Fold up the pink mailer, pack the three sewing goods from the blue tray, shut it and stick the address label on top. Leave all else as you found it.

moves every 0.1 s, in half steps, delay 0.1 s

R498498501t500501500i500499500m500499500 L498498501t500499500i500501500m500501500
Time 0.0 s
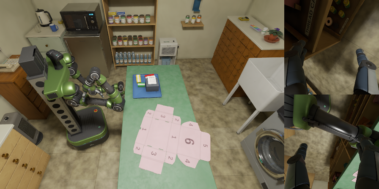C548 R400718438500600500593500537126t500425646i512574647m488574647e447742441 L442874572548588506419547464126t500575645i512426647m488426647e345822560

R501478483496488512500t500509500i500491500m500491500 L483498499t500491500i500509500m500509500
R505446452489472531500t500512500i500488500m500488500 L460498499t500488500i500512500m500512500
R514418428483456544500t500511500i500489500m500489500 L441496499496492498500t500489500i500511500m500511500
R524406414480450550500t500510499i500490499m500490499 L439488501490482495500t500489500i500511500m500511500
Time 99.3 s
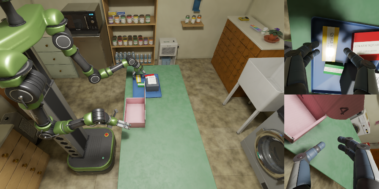C548 R471725378582557499550429450032t500475645i512524647m488524646e351704361 L488747533499599514600500509063t500541646i512460647m488461647e394703486

L497536499
L499534498
L497524499
hold
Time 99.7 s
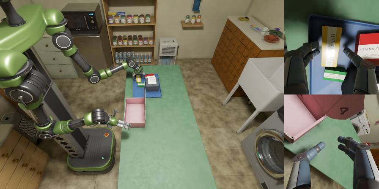C548 R471725378582557499550429450032t500475645i512524647m488524646e351704361 L488753533499599514600500509063t500541646i512460647m488461647e394703485

hold
Lm500499500
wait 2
L499500498t500492500i500508500m500508501
L499494498t500488500i500512500m500512501
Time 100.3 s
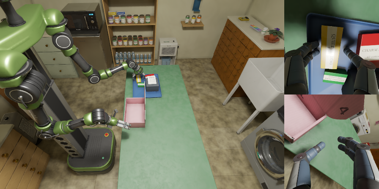C548 R471725378582557499550429450032t500475645i512524647m488524646e351704361 L488753533499599514600500509061t500540646i512461647m488461646e394703485

L499474498t500488500i500512500
L497452495502502499500t500489500i500512500m500512500
L493436478502512499500t500494500i500505500m500506500
L490432457501522497500t500496499i500502499m500503499
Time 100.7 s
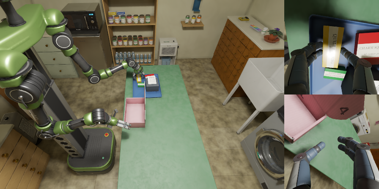C548 R471725378582557499550429450032t500475645i512524647m488524646e351704361 L488747532499599514600500507041t500530646i512471647m488471648e393703485

L486430436502532496500t500492497i500505498m500506498
L483430424502540496500t500487496i500509497m500509497
L481436417502544496500m500510497
L480446416502546496500t500487497i500510498m500511498
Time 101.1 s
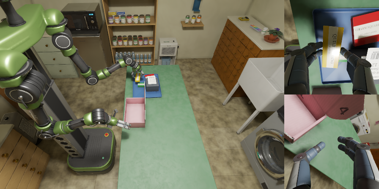C548 R471725378582557499549429450032t500475645i512524647m488524646e351704361 L486736520505599515599497486040t500528645i512471646m488472647e389704482

L481460413502546496500
L481472413502546496500m500510498
L481484413501546494500
L479492414501548494500
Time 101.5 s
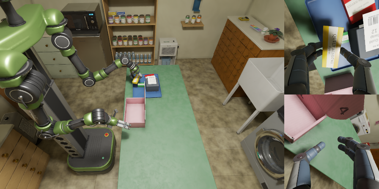C548 R471725378582557499550429450032t500475645i512524647m488524646e351704361 L483730505512598515591495460039t500528645i512471647m488471647e383705478

L480496416501548494500
L479498414502546496500
L482496415504546495500
L481498413502546496500
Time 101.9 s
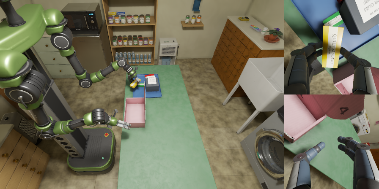C548 R471725378582557499550429450032t500475645i512524647m488524646e351704361 L480730490518597513577494436039t500528645i512471647m488471647e378706476

L481496413501546494500
L481498413502546496500
L484498406502546496500
L486498395502546499500
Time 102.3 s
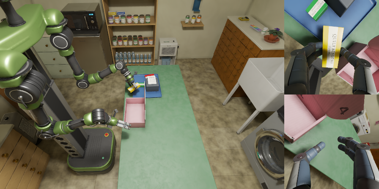C548 R471725378582557499550429450032t500475645i512524647m488524646e351704361 L478730475524597509556494418039t500528645i512471647m488471647e374706474

L493500384502544503500
L500502372500542507500
L504504367501540509500
L505502365501540509500
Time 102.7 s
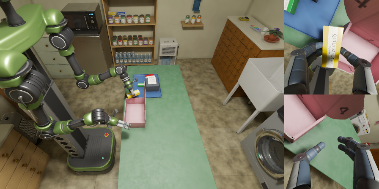C548 R471725378582557499550429450032t500475645i512524647m488524646e351704361 L478730454523597504534496406039t500528645i512471647m488471647e378706473

L505502365502538511500
R497498499 L505502365502538511500
L507504375501534509500
L505510388501530509500
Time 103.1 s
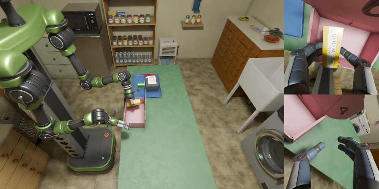C548 R471725378582557499550429450032t500475645i512524647m488524646e351704361 L479731431517598502512500401039t500528645i512471647m488471647e388705469

L505522410500524507500
L506538430499518506500
L507560451
L508578467498506501500
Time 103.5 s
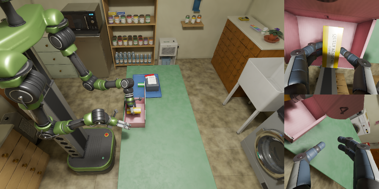C548 R471725377582557500550429450032t500475645i512524647m488524646e351704361 L480737418514599500501500400039t500528645i512471647m488471647e394703465

L506580480
L504574488
L501560494
L501548497
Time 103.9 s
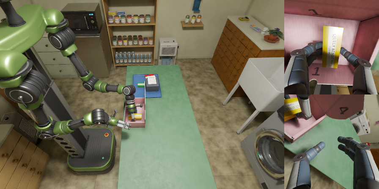C548 R471725378582557500550429450032t500475645i512524647m488524646e351704361 L482750415513599500499500400039t500528645i512471647m488471647e394703464

L499530498
L498514501
hold
hold
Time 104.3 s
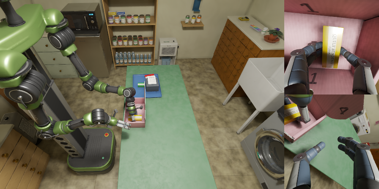C548 R471725378582557500549429450032t500475645i512524647m488524646e351704361 L482753414514599499499500400039t500528645i512471646m488472647e394703464

hold
L498504501t500494499i500505499m500506499
L497498502t500501500i500500501m500501500
L497492502t500502500i500499500m500499500
L497486502t500503500i500497500m500497500
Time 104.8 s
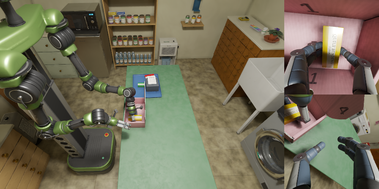C548 R471725378582557500550429450032t500475645i512524647m488524646e351704361 L482753415514599500499500400042t500529646i512470647m488471647e394703464

L496474505t500503500i500496500m500496500
L494458506t500508500i500492500m500492500
L491432513t500510500i500492500m500491500
L490412518i500493500
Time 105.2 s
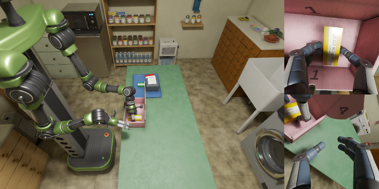C548 R471725377582557500550429450032t500475645i512524647m488524646e351704361 L481748415514599499499499400052t500535646i512465647m488465647e394703465

L489410528502500499500
L489424540501498497500
L490448556500498496500
L491466572500498496500
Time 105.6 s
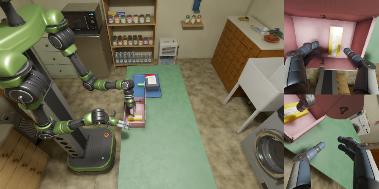C548 R471725377582557500550429450032t500475645i512524647m488524646e351704361 L480734420515599500500500400064t500541646i512460647m488460647e393703466

L491480598500498493500
L491488617501498490500
L489494630501498487500
L490494634501498487500
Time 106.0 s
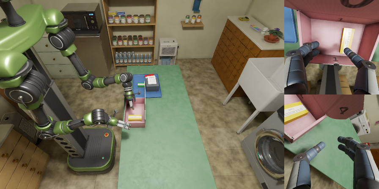C548 R471725378582557500550429450032t500475645i512524647m488524646e351704361 L478730440521598499501499400064t500541646i512460647m488460647e386705471

L489494637501496487500
L492496637500496488500
L500496635501496490500
L510498633501496494500
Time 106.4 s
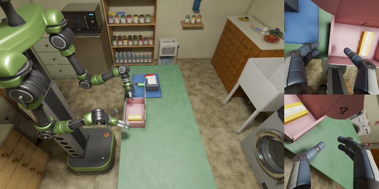C548 R471725378582557500550429450032t500475645i512524647m488524646e351704361 L477730463528596499503499400064t500541646i512460647m488460647e381706475

L525500631502494499500
L539502629502492503500
L545504625501492506500
L548508621501492506500
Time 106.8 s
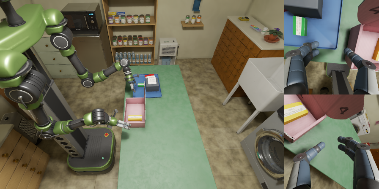C548 R471725378582557500550429450032t500475645i512524647m488524646e351704361 L483730485527596501506499400064t500541646i512460647m488460647e388705479

L547524612501492506500
L543542603
L541562595500494504500
L535574586502494503500
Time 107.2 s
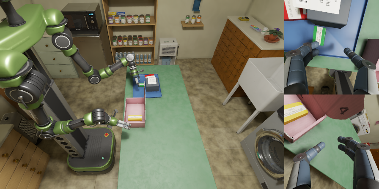C548 R471725378582557500550429450032t500475645i512524647m488524646e351704361 L490735502524597501510499400064t500541646i512460647m488460647e399701486

L523558559502496503500
hold
hold
hold
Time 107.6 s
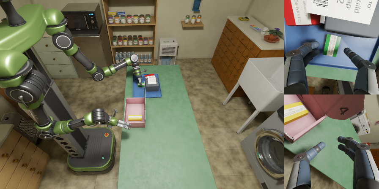C548 R471725378582557499550429450032t500475645i512524647m488524646e351704361 L494744511522598502512500401064t500541646i512460647m488460647e402699490

hold
hold
L501508494500494500500t500502500i500498500m500498500
L504520491500492500500
